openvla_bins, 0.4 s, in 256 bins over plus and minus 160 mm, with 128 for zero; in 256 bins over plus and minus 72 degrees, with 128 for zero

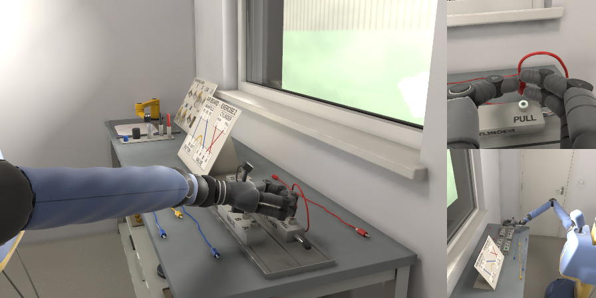R 175 127 1102, 94 11 31, 25 37 -90, 2, tips 0 -14 161, 15 6 161, -15 14 163. Base. Camera 538, -1 -96 -27

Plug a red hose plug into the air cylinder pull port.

127 132 128 122 124 144 0 128 131 126 128 125 126 128 126 126 128 128 128
